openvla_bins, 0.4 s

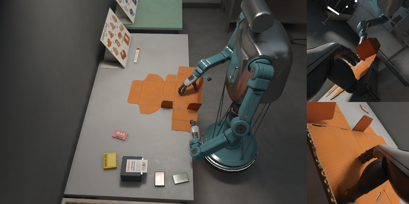R 244 -75 1999, 0 65 76, -92 29 -25, 96, tips 15 -12 123, 21 106 124, 4 105 125. L 249 170 1791, -4 -10 99, 6 99 10, 64, tips 15 -7 125, 21 -86 125, 4 -86 125. Base. Camera 1485, -2 -65 -76

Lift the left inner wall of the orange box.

128 128 128 128 128 128 231 128 128 128 128 128 128 128 128 128 129 98 120 128 128 128 171 128 128 128 128 128 128 128 128 128 128 128 128
